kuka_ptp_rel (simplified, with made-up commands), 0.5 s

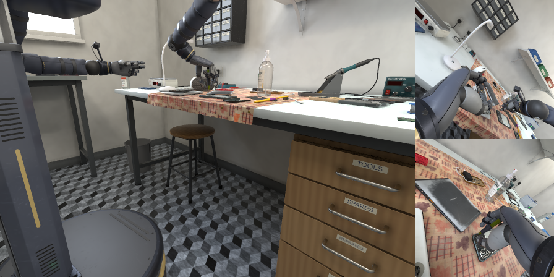R joints 76 13 -110 82 38 -92 128, 590 -103 816, 15 -12 -98, 68 -70 19, 23, tips 15 28 124, 24 66 126, 6 65 125, -10 40 66, -21 39 59. L joints -17 27 7 103 121 -36 -3, 470 231 905, 29 -96 0, -96 -29 0, 35, tips 15 -22 124, 24 -72 125, 6 -72 125, -10 -40 66, -22 -39 59. Torso joints 703. Base. Camera -222 -693 856, 77 56 -29, 59 -81 0

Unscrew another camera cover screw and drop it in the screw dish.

R: GRIP(6.0)
R: SET_thumb({thumb_x -0.6, thumb_y 8.5, thumb_z 0.0})
R: SET_index({index_x 0.1, index_y -10.6, index_z -0.9})
R: SET_middle({middle_x 0.0, middle_y -9.2, middle_z 0.1})
L: GRIP(34.6)
